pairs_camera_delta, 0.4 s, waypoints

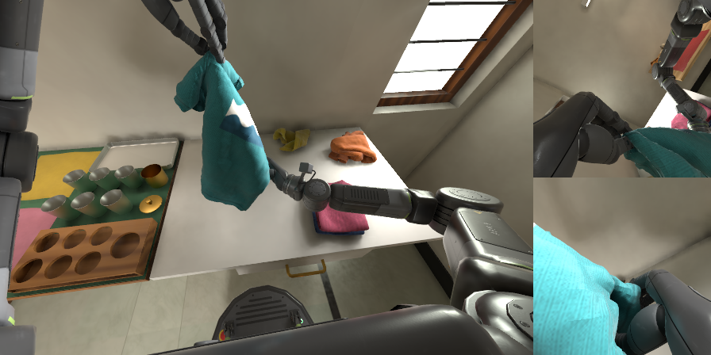R -72 -16 534, -99 15 6, -8 -80 60, 36, tips 15 19 124, 21 72 126, 4 70 125, -12 73 122, -28 69 109. L -83 -199 281, 39 37 84, -91 5 40, 0, tips 17 -40 125, 23 -54 127, 4 -48 125, -12 -47 121, -28 -49 109. Base. Head -8 48. Camera 1380, 1 -64 -77

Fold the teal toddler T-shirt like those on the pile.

R: position x=+0 y=+0 z=+0 grip=-15 thumb thumb_x=+0 thumb_y=+7 thumb_z=+0 index index_x=+0 index_y=-10 index_z=+0 middle middle_x=+0 middle_y=-8 middle_z=+0 ring ring_x=+0 ring_y=-9 ring_z=+0 little little_x=+1 little_y=-8 little_z=+0 | L: position x=+0 y=+0 z=+0 rotation rx=+0.0 ry=+0.0 rz=+0.1 grip=+1 thumb thumb_x=+5 thumb_y=-43 thumb_z=-27 index index_x=-5 index_y=+30 index_z=-16 middle middle_x=+1 middle_y=+12 middle_z=-7 ring ring_x=+0 ring_y=+0 ring_z=+0 little little_x=+0 little_y=+0 little_z=+0 | base forward=+0 left=+0 turn_left=+0.0
